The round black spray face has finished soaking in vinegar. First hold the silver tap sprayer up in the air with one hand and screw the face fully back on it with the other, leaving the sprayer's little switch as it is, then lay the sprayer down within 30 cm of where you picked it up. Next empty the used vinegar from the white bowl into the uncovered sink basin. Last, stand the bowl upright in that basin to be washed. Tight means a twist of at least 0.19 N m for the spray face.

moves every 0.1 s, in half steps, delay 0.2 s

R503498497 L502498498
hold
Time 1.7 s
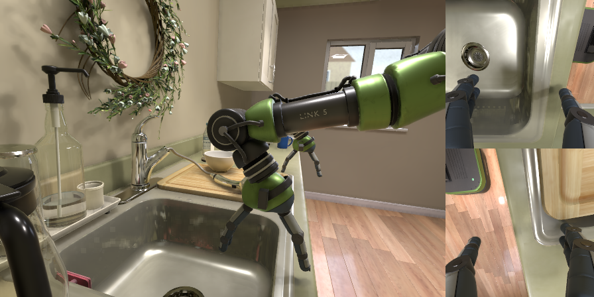C510 R588565486500600500407500537126t500425646i512574647m488574647e635481441 L523565346500600500593500463126t500575645i512426647m488426647e582479322

hold
R502496498
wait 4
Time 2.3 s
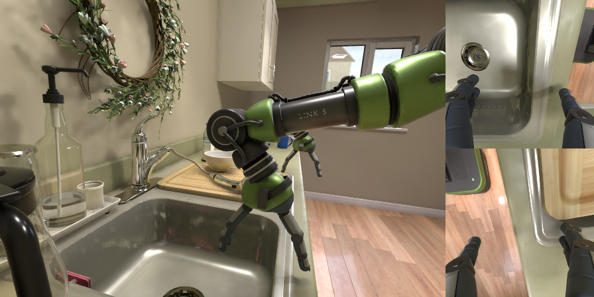C510 R588565486500600500407500537126t500425646i512574647m488574647e635481441 L523565346501600500593499463126t500575645i512426647m488426647e581478322

hold
Rt500501500i500499500m500499500 Lt500499500i500501500m500501500
R500498498505496507500t500509500i500491500m500491500 L500498502503498507500t500491500i500509500m500509500
R497498497507492516500t500512500i500488500m500488500 L496498509505498513500t500488500i500512500m500512500
R499492494512484527500t500511500i500489500m500489500 L494494517509496525500t500489500i500511500m500511500
R502480490518480537500t500510499i500490499m500490499 L495486523513494534500t500489500i500511500m500511500
R513458478523472542500t500511500i500489500m500489500 L500472527517492541500t500489500i500511500m500511500
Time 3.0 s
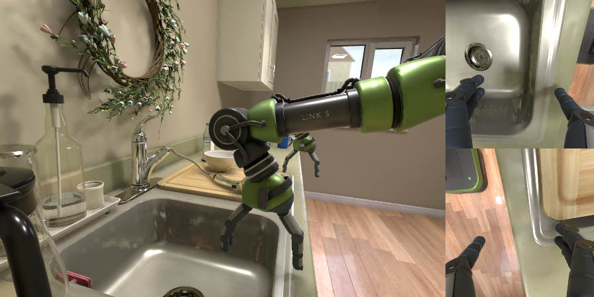C510 R587565487495600502406495535112t500435646i512564647m488564647e637483439 L522565347496600501593504463113t500566646i512436647m488436647e583480322

R524434468527468545500t500511500i500489500m500489500 L506458526519490543500t500489500i500511500m500511500
R523412460523458542500t500512500i500488500m500488500 L510438539523486544500t500489500i500511500m500511500
R513398460519444535500t500511497i500489496m500489496 L508416557525480543500t500489500i500511500m500511500
R496390462517432526500t500511493i500489492m500489492 L501400578528474539500t500489500i500511500m500511500
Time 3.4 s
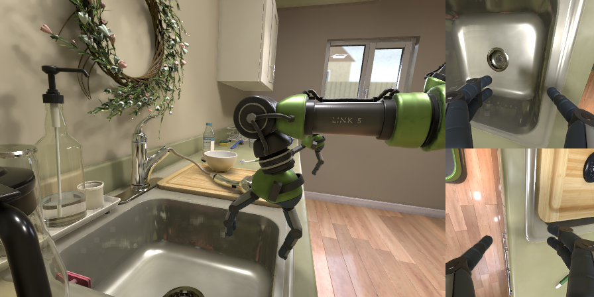C510 R588558484471595511406469517087t500447646i512551647m488551647e652496427 L521561352474596510591528469088t500553646i512448647m488448647e596491318

R478390468516426518500t500512488i500490490m500490490 L493392593531472534500t500489500i500511500m500511500
R465392474516424512500t500509500i500493498m500493498 L488390600533470526500t500499500i500501500m500501500
R456394476517424508500t500501498i500498496m500498496 L487390602534468520500t500490498i500508499m500508499
R450396478520424504500t500504499i500497499m500497499 L487388602536468514500t500496500i500504500m500504500
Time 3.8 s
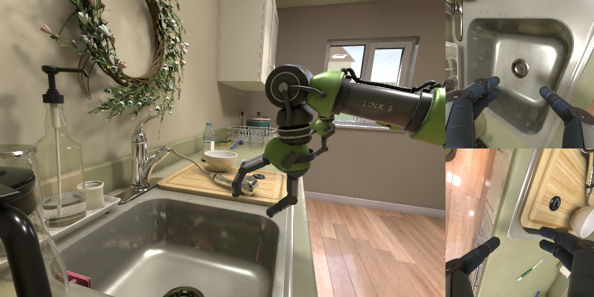C510 R587540478454588506413456479058t500462638i512537639m488537639e663502418 L520544365452586519585551488062t500540646i512461647m488461647e607497316

R443396479520424502500t500515492i500489496m500489496 L489388602537468508500t500489498i500508499m500508499
R438396482521424499500t500502497i500501500m500501500 L489386602538468504500t500478494i500518496m500518496
R432396483521426497500t500507497i500494497m500494497 L487386604537470500500t500501500i500501500m500501500
R428398484524426493500t500492499i500505499m500505499 L485386603536470494500
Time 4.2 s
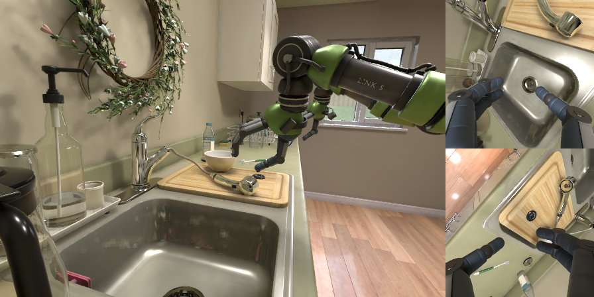C510 R578523474451587494432458440043t500471635i512531637m488531637e659500419 L517526382441577525581557515049t500533645i512467646m488467646e607496320

R425398485525426489500t500502498i500498499m500498499 L485386603535470489500t500512503
R423398485526426485500t500494500i500504500m500504500 L485386601536470486500
R423398485524428483500t500503499i500498499m500498499 L485386601535472481500
R424398483525428481500t500495500i500503499m500503499 L485386601532472476500
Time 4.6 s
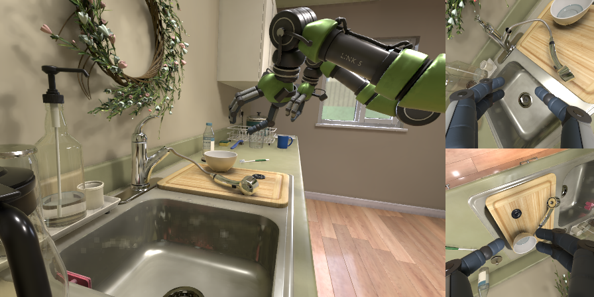C510 R566506472460591487462470412045t500469633i512531635m488531635e647495424 L515507400439574529578549540050t500534645i512467646m488467646e601490328

R426398483525430479500 L485384601529472472500
R428398482526430475500i500503499m500503499 L485386601526474465500
R433400481527432473500 L484386599523474460500
R439408480524438475500 L486398589517476459500
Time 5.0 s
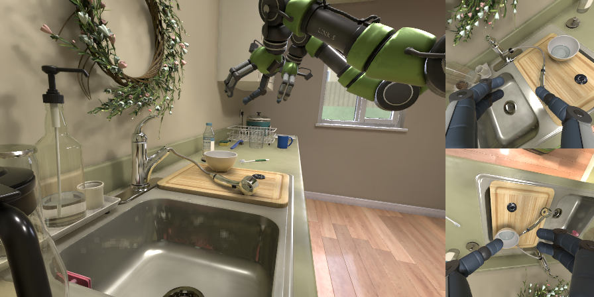C510 R554490470477596487499486401051t500465633i512533635m488533635e632485427 L512489417444577532575529560051t500535645i512467646m488467646e592480338

R449418480522446476500 L490412574511480461500
R463434483517458481500 L492432556505486468500
R476450486513468487500 L496450538503490476500
R486468491508480492500 L499468522502494484500
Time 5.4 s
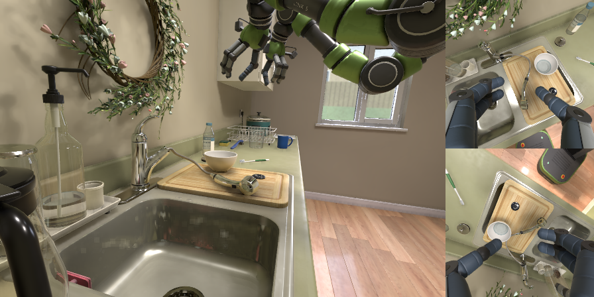C510 R544476467495600495532497405053t500464633i512534634m488534634e618472427 L509474432459585533570507571051t500535645i512467646m488467646e582462349

L502482511
R499492496502496498500
hold
hold
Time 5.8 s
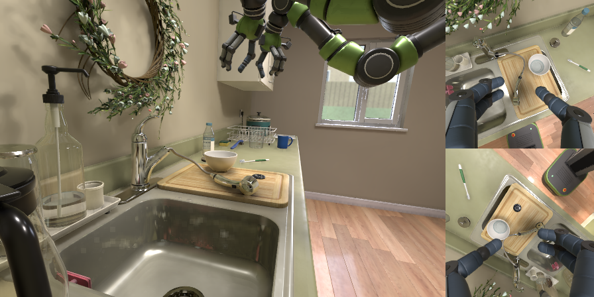C510 R541471466500600499542499409053t500464633i512534634m488534634e613467426 L509468437465588532568500574051t500535645i512467646m488467646e578451353

hold
hold
L503498495
R505498495 L504496493
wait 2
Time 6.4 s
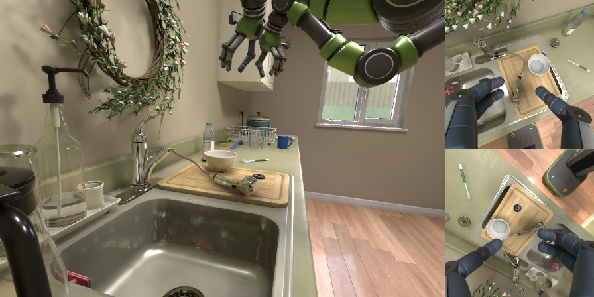C510 R541471466500600499542499409053t500464633i512534634m488534634e613467426 L509468437466588532568500573051t500535645i512467646m488467646e578451353

R503496497
hold
L503498497
hold
R501500496 L503500497
R501504496e498502502 L503504497e498500502
R503514497e498510502 L503512497e498510502
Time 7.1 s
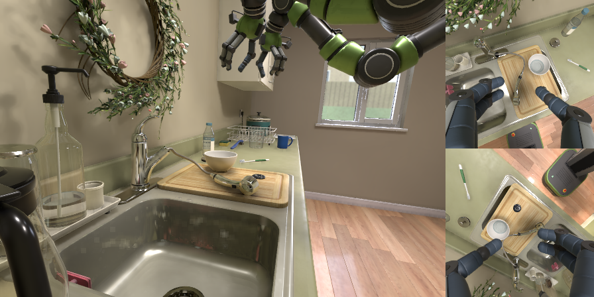C510 R541471466500600499542499409053t500464633i512534634m488534634e613467426 L509468436466588532568500573051t500535645i512467646m488467646e578451353

R502524498e498522502 L503524497e498520502
R502534498e498532502 L503534497e498530502
R502542498e498540502 L503542497e498538502
R503550497e498548502 L503552497e498546502
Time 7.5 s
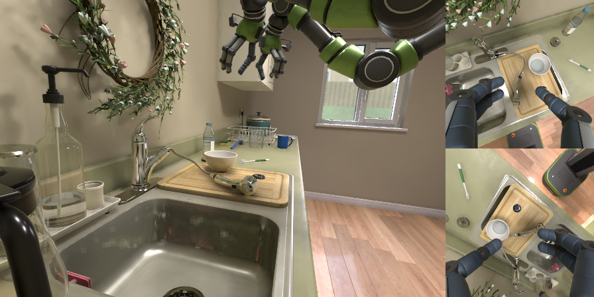C510 R541474466500600499542499409053t500464633i512534634m488534634e613469426 L509471436465588532568500574051t500535645i512467646m488467646e578453353

R503560497e500554500 L503560497e498552500
R503562497e500556500 L503564497e498554500
R501562496e500556500 L503560497e498552500
R500556498e498552502 L502556498e498550502
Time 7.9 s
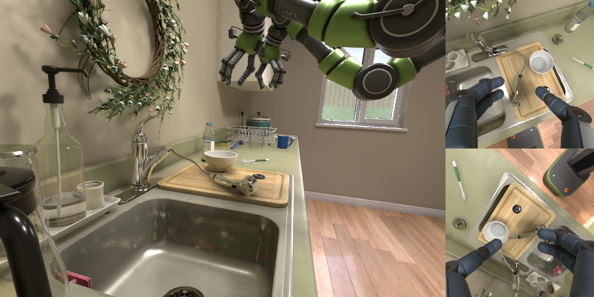C510 R541483466500600499542499409053t500464633i512534634m488534634e613477426 L509480436466588532568500574051t500535645i512467646m488467646e578461353

R502554498e498552502 L502552498e498548502
R502552498e498552502 L502552498e498548502
R503554497e498552502 L503554497e498550502
R503554497e498552502 L503556497e498550502
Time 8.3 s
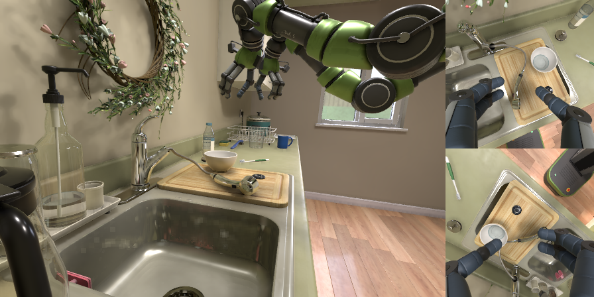C510 R541492466500600499542499409053t500464633i512534634m488534634e614487426 L509490436465588532568500574051t500535645i512467646m488467646e578471353

R503552497e498552502 L503554497e498550502
R502554498e498552502 L501554496e498550502
R502552498e498552502 L503552497e498548502
R500552498e498550502 L503550497e498548502
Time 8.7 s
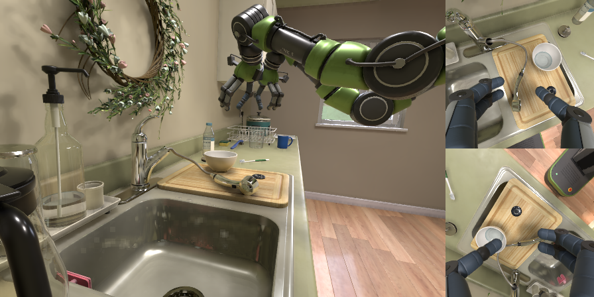C510 R541502466500600499542499409053t500464633i512534634m488534634e614496426 L509499436465588532568500573051t500535645i512467646m488467646e579480353

R501552496e498550502 L503552497e498548502
R501552496e498550502 L503552497e498548502
R503552497e498550502 L503552497e498548502
R502550498e498550502 L500550498e498546502
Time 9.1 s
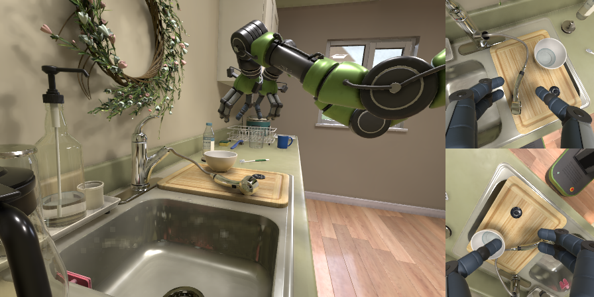C510 R541511466500600499542499409053t500464633i512534634m488534634e614505426 L509508436465588532568500573051t500535645i512467646m488467646e578489353

R502552498e498550502 L500552498e498548502
R502554498e498552502 L502554498e498550502
R502554498e498552502 L503556497e498552502
R502552498e498552502 L503552497e498550502
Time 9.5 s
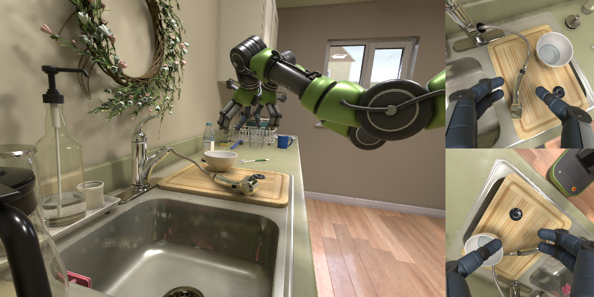C510 R541520466500600499542499409053t500464633i512534634m488534634e614514426 L509517436465588532568500574051t500535645i512467646m488467646e578498353

R503554497e498552502 L503554497e498550502
R501552496e498552502 L503552497e498548502
R501552496e498550502 L502552498e498548502
R500550498e498550502 L502550498e498548502
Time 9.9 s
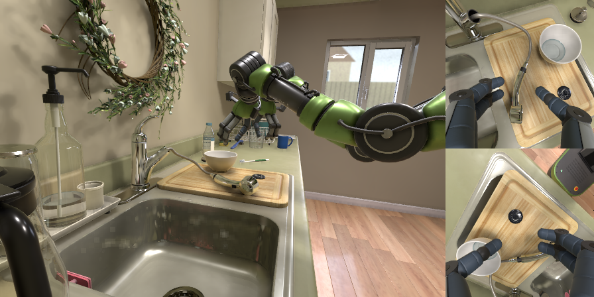C510 R541529466500600499542499409053t500464633i512534634m488534634e614523426 L509526436466588532568500573051t500535645i512467646m488467646e578507353

R502552498e498552502 L502552498e498548502
R502552498e498552502 L503552497e498550502
R502552498e498552502 L501552496e498550502
R502550498e498552502 L501550496e498550502
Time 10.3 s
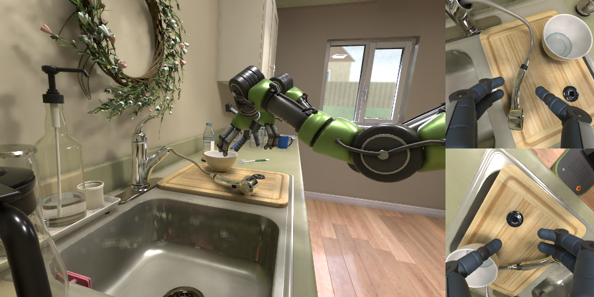C510 R541538466500600499542499409053t500464633i512534634m488534634e614532426 L509535436465588532568500573051t500535645i512467646m488467646e578516353

R502546498e496550501 L501546496e496548501
R502540498e493544503 L502540498e495542503
R501530496e496532501 L502530498e497530503
R501518496e496520501 L502518498e498518502
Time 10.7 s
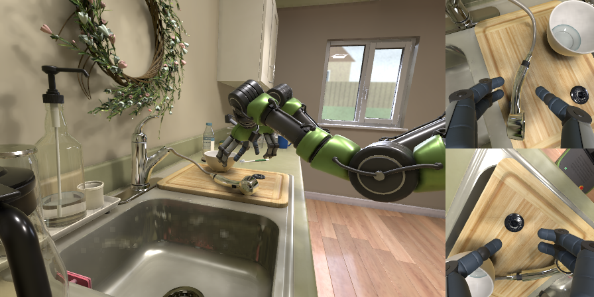C510 R541546466500600499542499409053t500464633i512534634m488534634e613541426 L509544436466588532568500574051t500535645i512467646m488467646e578525353

hold
hold
R502500498
hold
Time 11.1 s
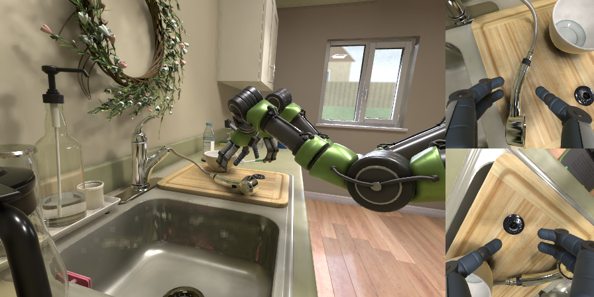C510 R541549466500600499542499409053t500464633i512534634m488534634e613546426 L509547436465588532568500573051t500535645i512467646m488467646e578530353

hold
R499520504
R497540512
R496558518
R494566517
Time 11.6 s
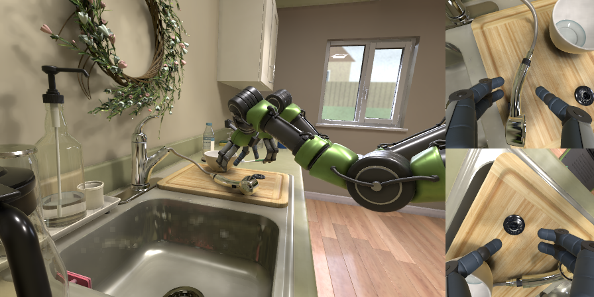C510 R541551466500600499542499409053t500464633i512534634m488534634e613546426 L509547436466588532568500573051t500535645i512467646m488467646e578530353

R497562514
R499556506
R502540502
R502530498
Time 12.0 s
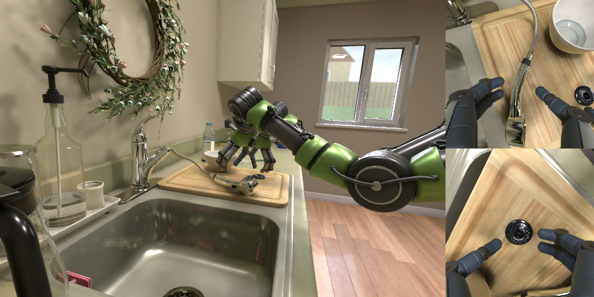C510 R540561469501600499542499409053t500464633i512534634m488534634e616550426 L509547436466588532568500573051t500535645i512467646m488467646e578530353

R502522498
R500518498
R500512498
hold
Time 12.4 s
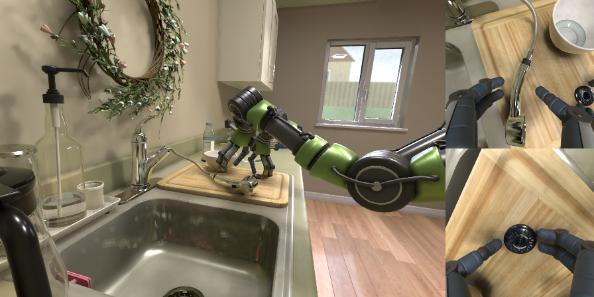C510 R540567469500600499542499409053t500464633i512534634m488534634e618552426 L509547436466588532568500573051t500535645i512467646m488467646e578530353

Rt500499500
L500500498
hold
hold
R502506498t500505497i500495497m500495497 L492516506506500499500
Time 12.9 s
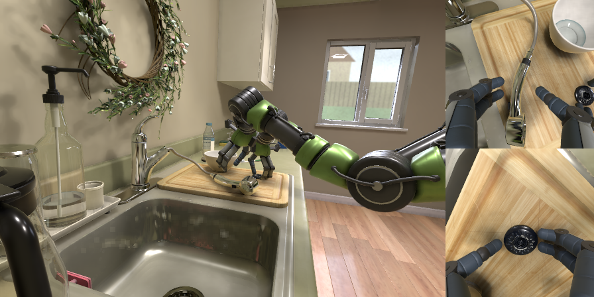C510 R540567469500600500542500409053t500465632i512534634m488534634e618553426 L509547436465588532568500573051t500535645i512467646m488467646e578530353

L482532516511502496500
L476548525515502495500
Rt500501500i500497499m500501500 L473550527515502495500
Rt500501500i500499499m500501500 L478548526513502497500
R503500497t500503499i500497499m500499500 L483544521
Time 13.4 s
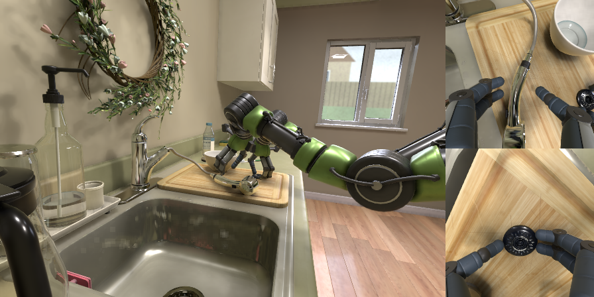C510 R540568470500600500542500409045t500468630i512530631m488531631e618553426 L507551439467587536568495573051t500535645i512467646m488467646e577529352

Rt500505498m500498499 L486540517
L488534516
L494522509502500500500
Ri500496499m500498499
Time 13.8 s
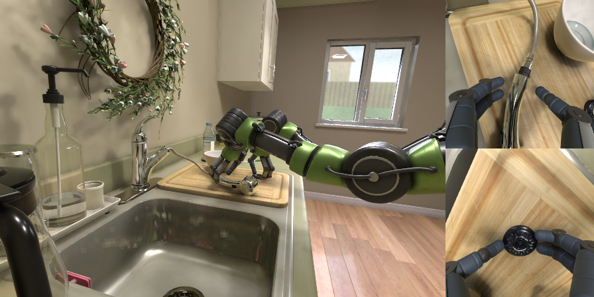C510 R540568470500600500542500409044t500469629i512530631m488531631e618553426 L503559443469586541569490572051t500535645i512467646m488467646e575525353

Rt500503500
Lt500496500i500504500m500504500
R500498498 Lt500495500i500505500
Rt500503499 Lm500504500
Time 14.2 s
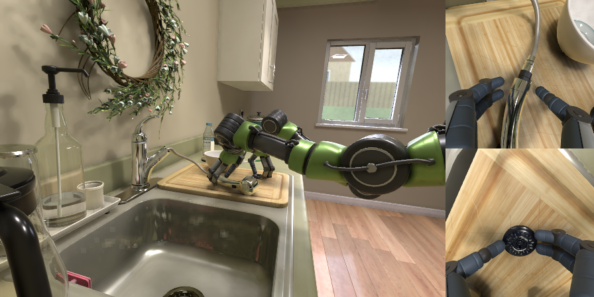C510 R540568469500600499542499409042t500470628i512529631m488530630e618553426 L502562444469585542569490572051t500535645i512467646m488467646e575522354

Lt500495500i500505500m500504500
Lt500495500i500505500m500504500
Lt500495500i500505500m500504500
Rt500502500m500498499 Lt500495500i500505500m500504500
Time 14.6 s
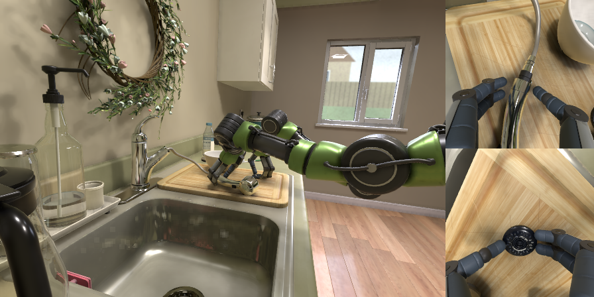C510 R540568469500600499542499409042t500471628i512529631m488530630e618553426 L502562444468585542569490572042t500530645i512471647m488469646e574522354

Ri500496499 Lt500495500i500505500m500504500
Rm500498500 Lt500495500i500505500m500504500
Lt500495500i500505500m500504500
Lt500498500i500505500m500504500
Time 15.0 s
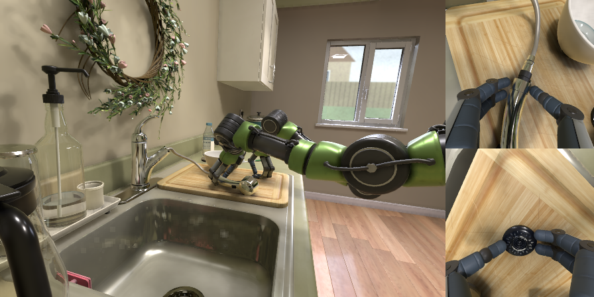C510 R540568469500600499542499409040t500472628i512529630m488529630e618553426 L502562444469585542569490572032t500524645i512477646m488473646e575522354

Li500501500m500500501
Lt500487495i500509497m500509498
Lt500475488i500518492m500518494
Lt500468482i500525488m500526490
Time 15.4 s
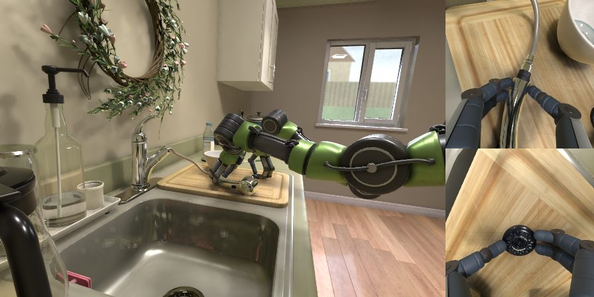C510 R540567469500600500542499409040t500472628i512528631m488529630e618553426 L502562444469585542569490572027t500522646i512480647m488474646e575522354

Lt500471484
Li500525489m500526490
R502498498 L503502497t500473486
Lt500473487
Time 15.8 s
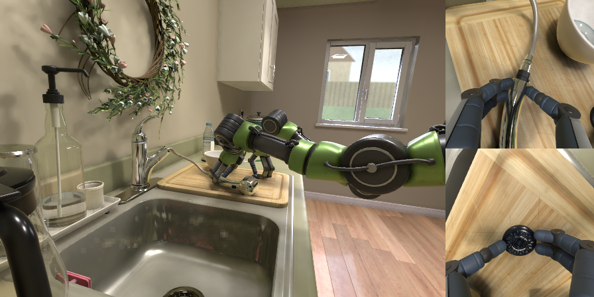C510 R540567469500600500542499409040t500472628i512528631m488529630e618553426 L502562445469585542569490572021t500517643i512482646m488475646e575522354

hold
R500496500
hold
R500494500
hold
Rt500504499
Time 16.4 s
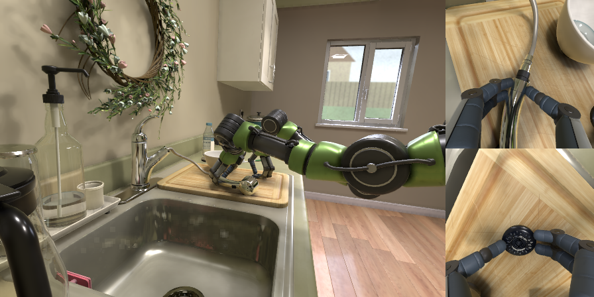C510 R540567469500600499542499409040t500472628i512528631m488529630e618553426 L502562445469585542569490572021t500517643i512482646m488475646e574522354

hold
hold
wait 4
R500492498 L503484497
R500486500 L503466497t500474487m500527489
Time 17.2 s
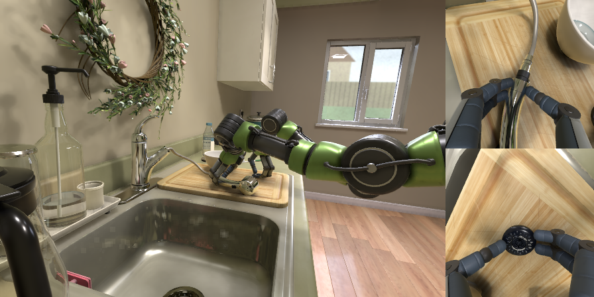C510 R540567469500600499542499409040t500472629i512528631m488529630e618552426 L502562445469585542569490572021t500517643i512482646m488475646e574522354

R500478498 L501448496502502502500
R502470498 L499436496t500478490i500521490m500524490
R503456497 L494430490505506507500t500483494i500517493m500519493
R501442494499498504500 L489424487508510512500t500480492i500520492m500521492
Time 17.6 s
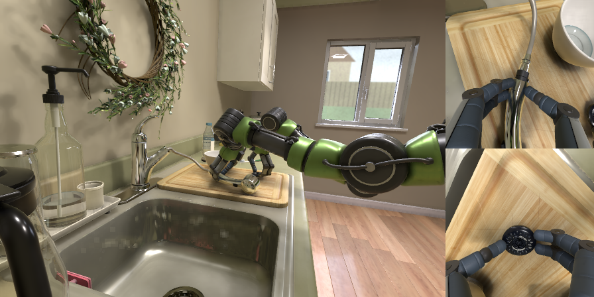C510 R540565470500600499542499409040t500472629i512528631m488529630e617552426 L502557445469585542569490571018t500515643i512483646m488477646e574521354

R500434484495496513500 L482426482511516517500t500479489i500518493m500518494
R496434472490490524500 L478432481514520520500t500485492i500513495m500510497
R490448461488486536500 L476438480514522522500t500511508i500492506m500491507
R491466465489488530500 L483456486511516515500t500510508i500495505m500493506
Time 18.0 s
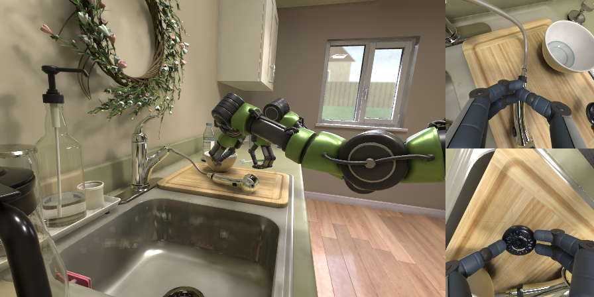C510 R540556468496600498544500410040t500472629i512528631m488529630e616549427 L499545443466581548574492566000t500500638i512496641m488494640e573520353

R497484477494492519500 L492474490t500508507i500497504m500496505
R500494490 Lt500500503i500502502m500501502
Lt500497501i500504501m500504501
Li500504500m500505500
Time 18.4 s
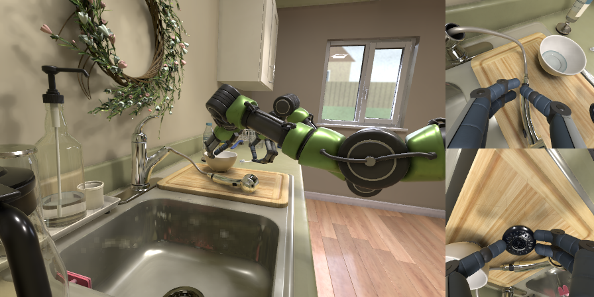C510 R538551463482598492549502413040t500472629i512528631m488529630e618552427 L496539441464575556580494560002t500509645i512492646m488488646e571518350

Lm500506500
Lt500491496i500507497m500507497
Lt500482490i500514493m500513493
Lt500481489i500515492m500513493
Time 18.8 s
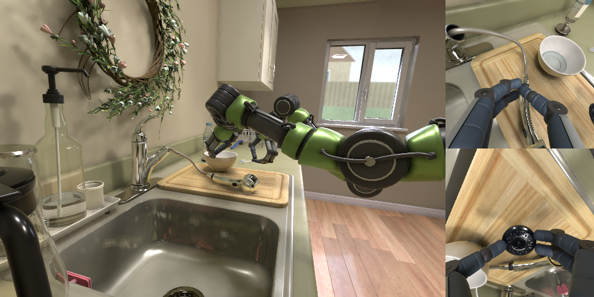C510 R538551463481598492549502413040t500472629i512528631m488529630e618552427 L496538441464575556580494559000t500506646i512495647m488493647e570518350

Lt500485491i500513493m500511494
Lt500489494i500511495m500508496
L505500497t500493496i500507497m500504498
L509502498498498500500t500506500i500495500m500494501
L513506499496494499500t500524502i500480501m500478502
L519512498492490498500t500530502i500474501m500471502
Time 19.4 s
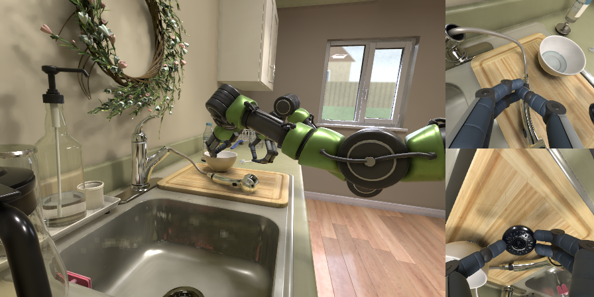C510 R538551463481598492549502413040t500472629i512528631m488529630e618552427 L496539441464575556580494559000t500501643i512497646m488496645e570518350

L523516499491488496500t500529501i500472501m500475501
L525518499491488496500t500517500i500482500
L525520499491486496500t500507500
L527522500489486495500
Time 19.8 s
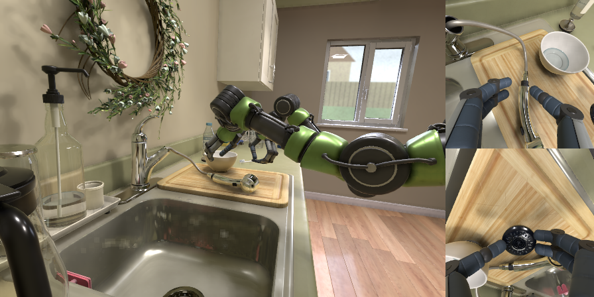C510 R538551463481598492549502413040t500472629i512528631m488529630e618552427 L498541442463577551577496563038t500529646i512475647m488472647e572521351

L527522500489486495500i500499500
L529520500489486495500
L529522500489486495500
L525518499488486497500
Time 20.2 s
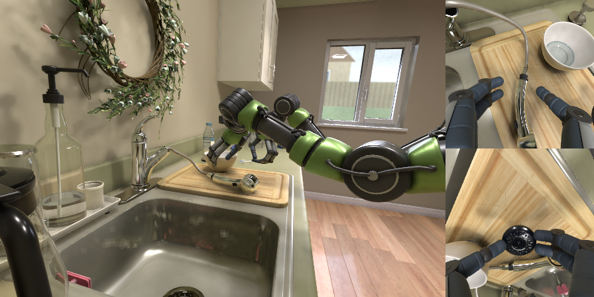C510 R538551463481598492549502413040t500472629i512528631m488529630e618552427 L502544442461581543572498569053t500536645i512465647m488466647e575525353

L521516499490488498500
L516512500492492498500
Rt500504498i500497500 L513508499497494497500
L509504498
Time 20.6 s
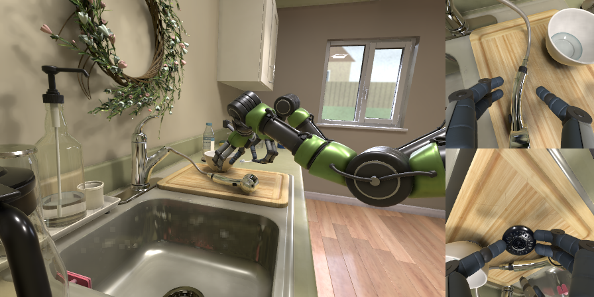C510 R538551463481598492549502413040t500472629i512528631m488529630e618552427 L506548442460585535567501575053t500536646i512465647m488466647e579528355

L505500497498498500500
hold
hold
hold
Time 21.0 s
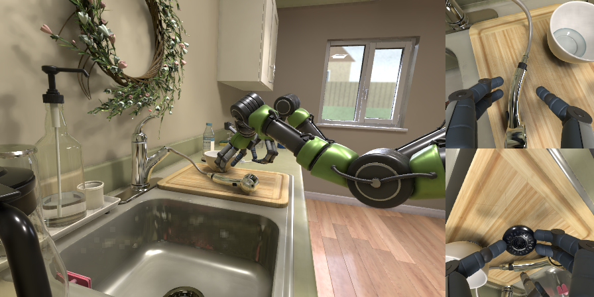C510 R538551463481598492549502413040t500472628i512529631m488529631e618552427 L507549442460586532565502576053t500536646i512465647m488466647e580529355

L496514501
L486528507
L479540510
L479544512502502500500
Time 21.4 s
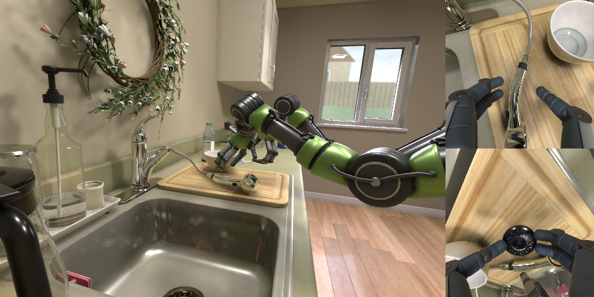C510 R538551463481598492549502413040t500472628i512529631m488529631e618552427 L507550442460586532565502576053t500536646i512465647m488466647e580529355

L481542512
L483538511
L486532509500500500500
L488528508
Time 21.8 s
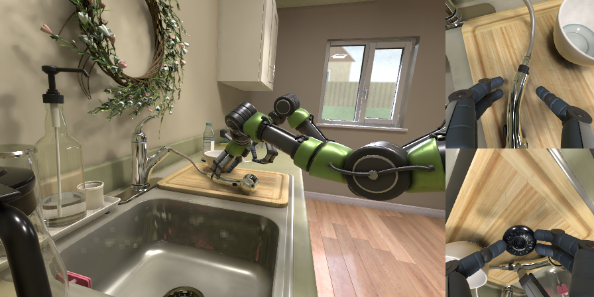C510 R538551463481598492549502413040t500472628i512529631m488529631e618552427 L504557445460586532565502576053t500536646i512465647m488466647e578525356

L493518505
hold
hold
Lt500496500i500504500m500504500
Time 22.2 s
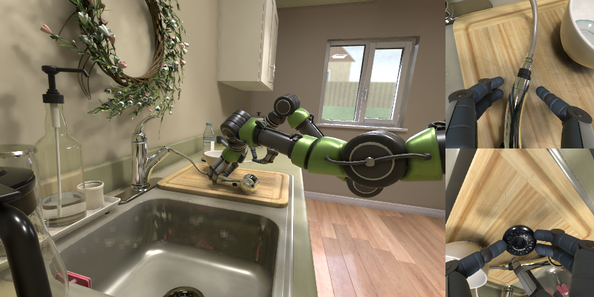C510 R538551463481598492549502413040t500472628i512529631m488529631e618552427 L501562446460586532565502576053t500536646i512465647m488466647e577520357

Lt500495500i500505500m500505500
Lt500495500i500505500m500505500
Lt500495500i500505500m500505500
Lt500495500i500505500m500505500
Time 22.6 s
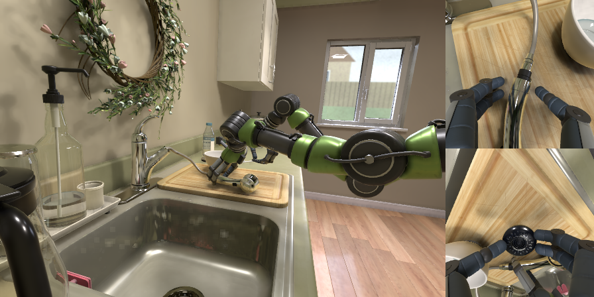C510 R538551463481598492549502413040t500472628i512529631m488529631e618552427 L501563447460586532565502576048t500533646i512468647m488468647e576519357

Lt500495500i500506500m500506500
Lt500495500i500506500m500505500
Lt500495500i500506500m500506500
Lt500495500i500506500m500506500
